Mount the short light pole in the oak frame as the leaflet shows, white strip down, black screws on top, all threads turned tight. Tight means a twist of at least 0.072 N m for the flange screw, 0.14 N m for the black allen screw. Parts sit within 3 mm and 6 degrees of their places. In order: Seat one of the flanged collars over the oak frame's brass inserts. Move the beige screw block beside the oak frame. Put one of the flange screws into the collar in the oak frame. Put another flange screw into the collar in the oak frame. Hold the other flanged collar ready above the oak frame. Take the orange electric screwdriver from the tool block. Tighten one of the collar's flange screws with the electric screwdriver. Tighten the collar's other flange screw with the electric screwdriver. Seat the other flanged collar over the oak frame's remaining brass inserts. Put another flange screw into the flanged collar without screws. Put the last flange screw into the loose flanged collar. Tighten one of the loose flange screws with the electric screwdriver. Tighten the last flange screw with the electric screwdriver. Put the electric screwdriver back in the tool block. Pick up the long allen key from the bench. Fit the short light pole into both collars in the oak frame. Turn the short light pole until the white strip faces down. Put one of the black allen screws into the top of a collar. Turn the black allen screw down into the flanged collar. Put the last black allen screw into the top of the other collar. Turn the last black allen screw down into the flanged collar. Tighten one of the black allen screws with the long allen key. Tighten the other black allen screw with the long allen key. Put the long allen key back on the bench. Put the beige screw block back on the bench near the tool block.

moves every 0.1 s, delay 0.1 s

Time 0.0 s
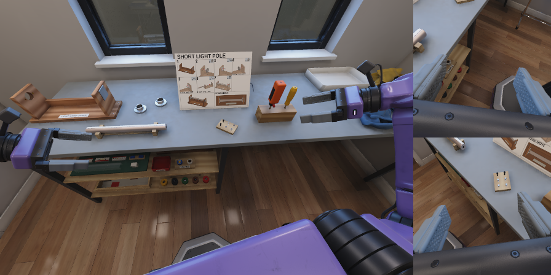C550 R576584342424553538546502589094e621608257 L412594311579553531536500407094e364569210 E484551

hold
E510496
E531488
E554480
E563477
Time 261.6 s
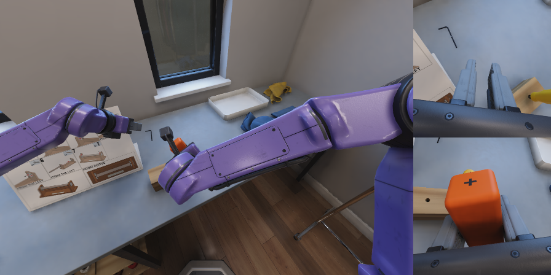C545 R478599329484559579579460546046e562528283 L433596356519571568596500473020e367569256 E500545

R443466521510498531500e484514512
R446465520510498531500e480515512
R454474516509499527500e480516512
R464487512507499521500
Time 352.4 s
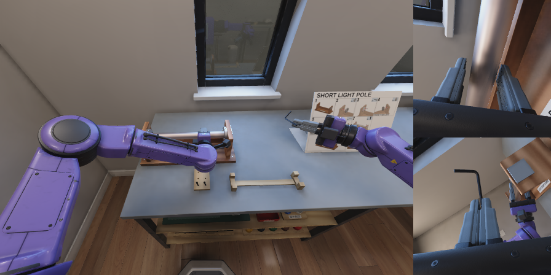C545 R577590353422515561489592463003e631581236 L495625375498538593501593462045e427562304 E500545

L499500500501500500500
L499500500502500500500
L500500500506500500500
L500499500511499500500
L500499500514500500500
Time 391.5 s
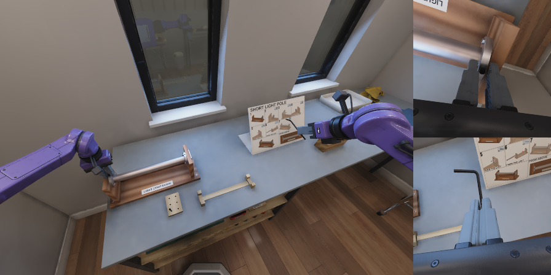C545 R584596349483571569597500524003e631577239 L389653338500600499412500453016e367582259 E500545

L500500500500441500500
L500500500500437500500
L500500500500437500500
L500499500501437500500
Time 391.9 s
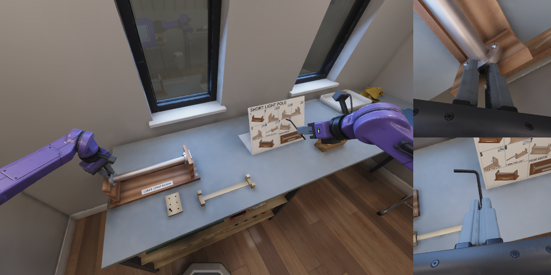C545 R584597349483571569597500524003e631577239 L389653338500600499467499406016e367583259 E500545

L500500500500437501500
L500500500500437501500
L500500500500437500500e500504498
L500500500500437500500
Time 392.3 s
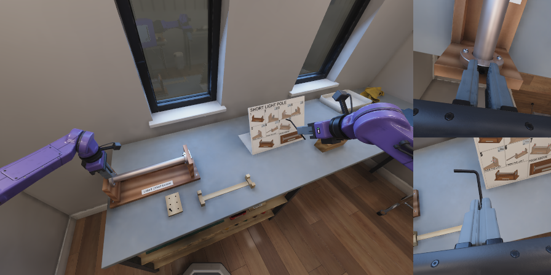C545 R584597349483571569597500524003e631577239 L389653338500600500547500412016e367583259 E500545

L500500499500437500500
L500500500500437500500
L500500500500437500500
L500500500500437500500
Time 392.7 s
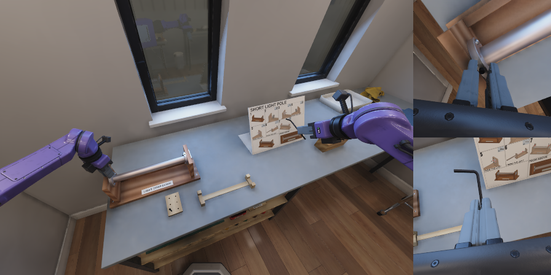C545 R584596349483571569597500524003e631577239 L389652338500600500597500474016e367584258 E500545

L500500500500437500500
L500500500500437501500e500504498
L500500500500437500500
L500500499500437500500
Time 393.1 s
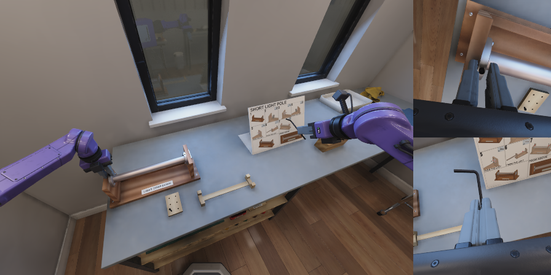C545 R584596349483571569597500524003e631577239 L389652338500600500585500553016e367584258 E500545

L500500500500437500500
L500500500500437500500
L500500500500437500500
L500500500500437500500
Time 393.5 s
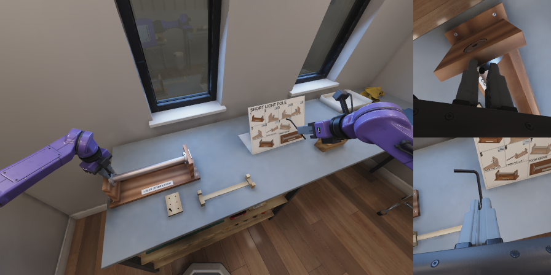C545 R584596349483571569597500524003e631577239 L389652338500600500519500598016e367585258 E500545

L500500500499437500500e501505500
L500500500499437500500
L500500499500436500500
L500500500500437500500
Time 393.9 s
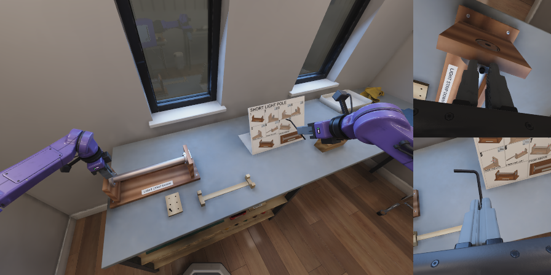C545 R584597349483571569597500524003e631577239 L389653338500600500441500581016e367586258 E500545

L500500500500437500500
L500500500500441500500
L500500500500459500500
hold
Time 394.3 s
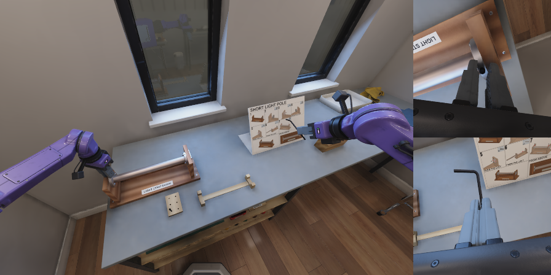C545 R584597349483571569597500524003e631577239 L389653338500600500401500515016e367587258 E500545

hold
L500500500500500500485
hold
hold
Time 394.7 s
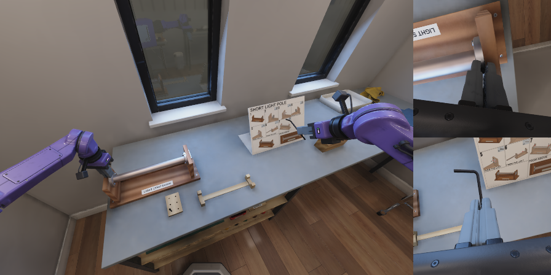C545 R584597349483571569597500524003e631577239 L389653338500600500400500506007e367587258 E500545

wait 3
L500500500500523500500
L500500500500546500500
L500500500500560500500
L500500500500562500500e500500500
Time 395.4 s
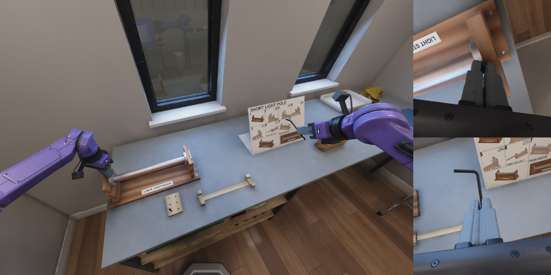C545 R584597349483571569597500524003e631577239 L389653338500600500405500532007e367586258 E500545

L500500500500563500500
L500500500500563500500
L500500500500563500500
L500500500500563500500
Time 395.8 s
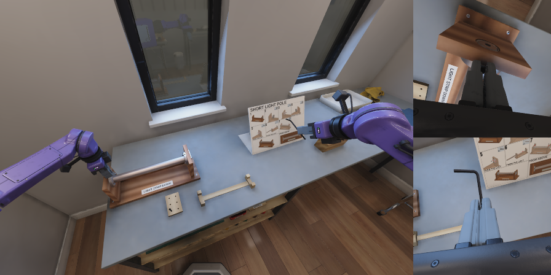C545 R584596349483571569597500524003e631577239 L389653338500600500459500591007e367586258 E500545

L500500500500563500500
L500500500500563500500e500501499
L500500500500563500500
L500500500500563499500
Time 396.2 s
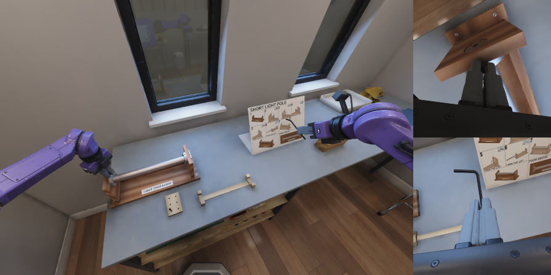C545 R584596349483571569597500524003e631577239 L389653338500600500538501592007e367585258 E500545

L500500500500563499500
L500500500500563500500
L500500500500563500500
L500500500500564500500
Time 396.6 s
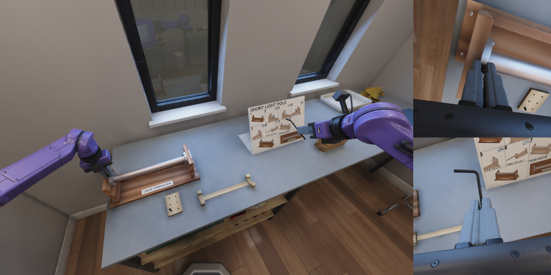C545 R584596349483571569597500524003e631577239 L389653338500600499594500535007e367584258 E500545

L500500500500564499500
L500500500500563499500
L500500500500563500500e500501498
L500500500500563500500
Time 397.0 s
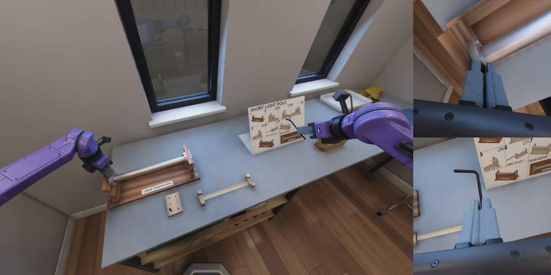C545 R584596349483571569597500524003e631577239 L389653338500600500589500454007e367583259 E500545

L500500500500563500500
L500500500500563499500
L500500500500563499500
L500500500500563500500
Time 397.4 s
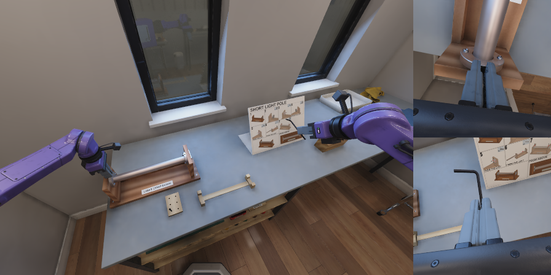C545 R584596349483571569597500524003e631577239 L389653338500600500527500404007e367583259 E500545

L500500500500563500500
L500500500500563500500
L500500500500563500500e501501501
L500500500500559500510
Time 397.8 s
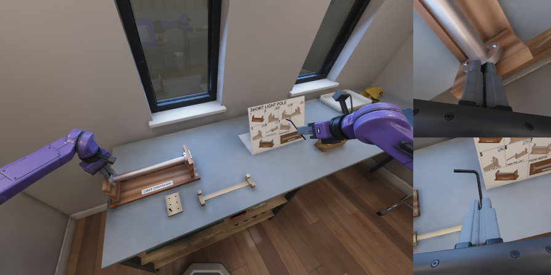C545 R584597349483571569597500524003e631577239 L389653338500600500448500414007e367582259 E500545

L500500500500540500508
L500500500500519500500
hold
L501500500500497500500
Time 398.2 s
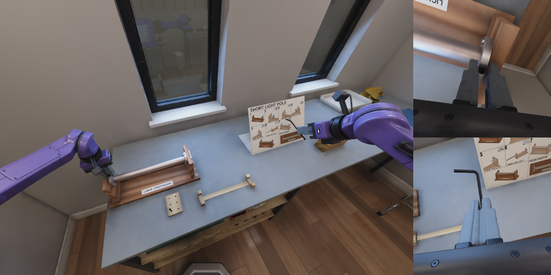C545 R584597349483571569597500524003e631577239 L389653338500600500411500455015e367582259 E500545

L500500500500477500500
L500500500500455500500
L500500500500441500500
L500500500500437500500
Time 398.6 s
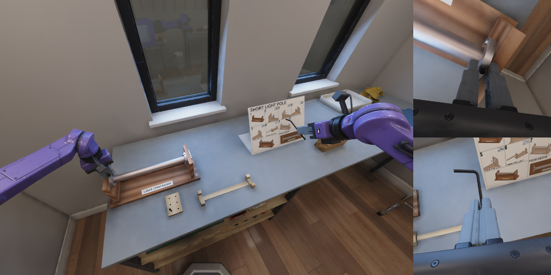C545 R584597349483571569597500524003e631577239 L389653338500600500425500434015e367582259 E500545

L500500499500437500500
L500500499500437500500e500504498
L500500500500437500500
L500500500500437500500
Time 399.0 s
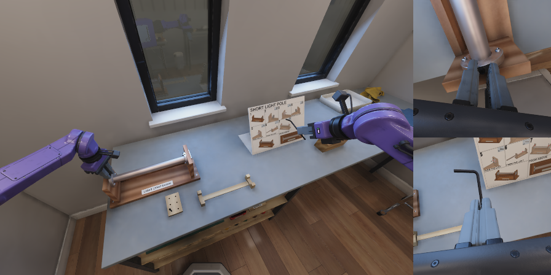C545 R584597349483571569597500524003e631577239 L389653338500600500497500400015e367583259 E500545

L500499501500437500500
L500500500500437500500
L500500500500437500500
L500500499500437500500
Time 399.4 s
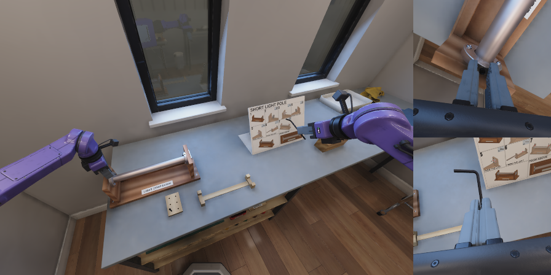C545 R584596349483571569597500524003e631577239 L389653338500600500571500430015e367583259 E500545

L500500499500437500500
L500500500500437500500e500504498
L500500500500437500500
L500500500500437500500
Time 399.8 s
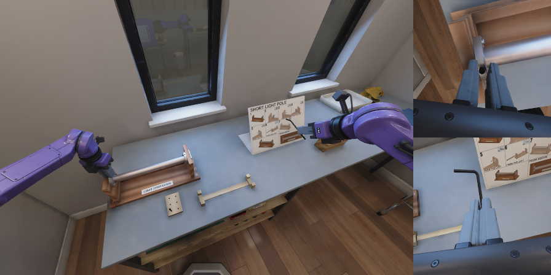C545 R584596349483571569597500524003e631577239 L389653338500600500600500504015e367584258 E500545

L500500500500437501500
L500500500500437501500
L500500500500437500500
L500500500500437500500
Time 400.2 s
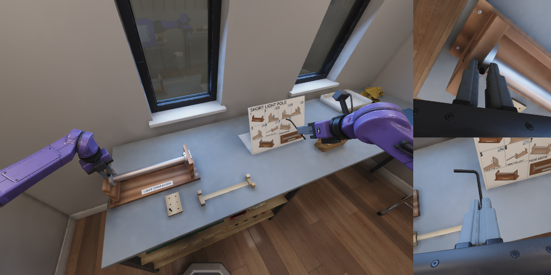C545 R584596349483571569597500524003e631577239 L389653338500600500565500576015e367585258 E500545

L500500500500437500500e501505501
L500500500500437500500
L500500500500437500500
L500499500500437500500
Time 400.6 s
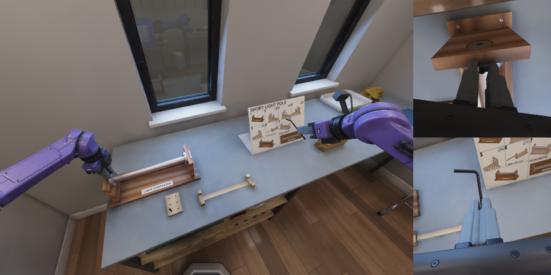C545 R584596349483571569597500524003e631577239 L389653338500600500488500599015e367586258 E500545

L500500499500437500500
L500500500500437500500
L500500500500437500500
L500500500500440500500
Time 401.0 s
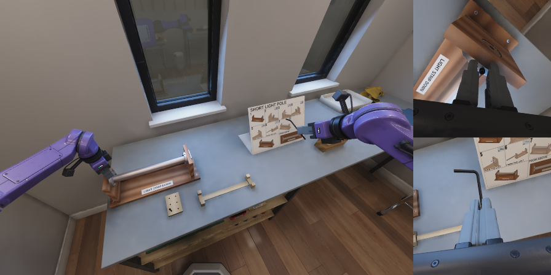C545 R584596349483571569597500524003e631577239 L389653338500600500419500559015e367586258 E500545

L500500500500459500500
Le500504498
hold
L500500500500500500485
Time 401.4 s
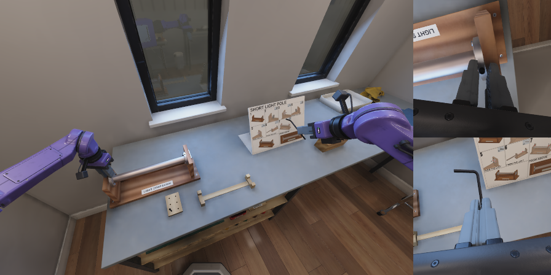C545 R584596349483571569597500524003e631577239 L389653338500600500400500506015e367587258 E500545

hold
hold
hold
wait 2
L500500500500523500500
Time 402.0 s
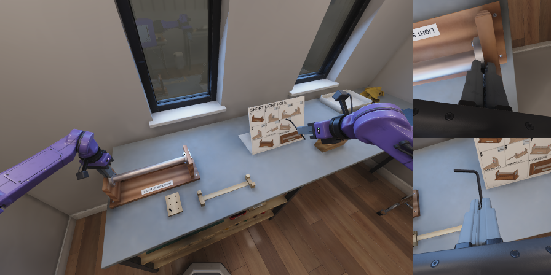C545 R584596349483571569597500524003e631577239 L389653338500600500400500506007e367587258 E500545

L500500500500546499500
L500500500500560499500
L500500500500562500500
L500500500500563500500
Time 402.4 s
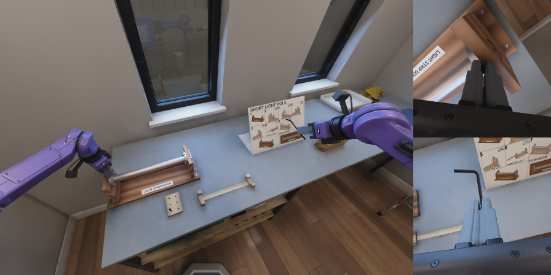C545 R584596349483571569597500524003e631577239 L389653338500600500419501559007e367587258 E500545

L500500500500563500500
L500500500500563500500
L500500500500563500500
L500500500500563500500e500501499
